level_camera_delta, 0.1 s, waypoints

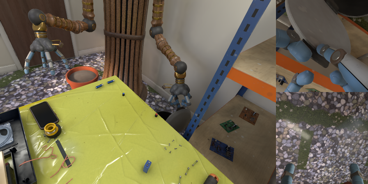R -505 531 787, 7 95 -30, -78 -14 -61, 195, tips 0 -110 179, 109 0 179, 0 109 179, -109 0 179. L 365 730 728, 16 92 -35, -38 39 84, 14, tips 0 -1 178, 34 0 132, 0 -34 132, -34 0 132. Camera 1331, 6 65 76, 100 -10 0

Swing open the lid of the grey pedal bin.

R500499500500499500500 L513495472500500499499t500500499i500500500m500500500r500500500
